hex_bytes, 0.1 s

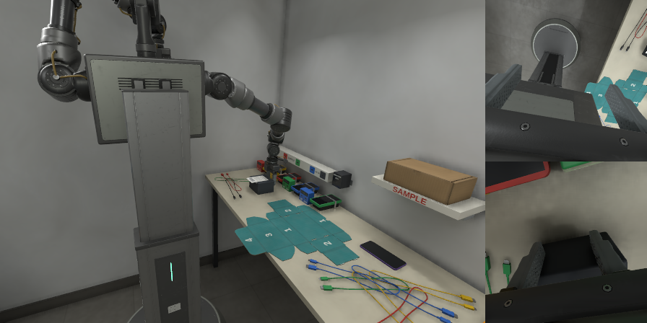R 193 606 1415, 0 100 1, 41 1 -91, 60. L -365 13 1130, 0 100 0, 91 0 42, 110. Base. Camera 653, 1 32 95, 100 -3 0

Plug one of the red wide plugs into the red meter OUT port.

8287FE7A0800800800759800800800800800800000800800800
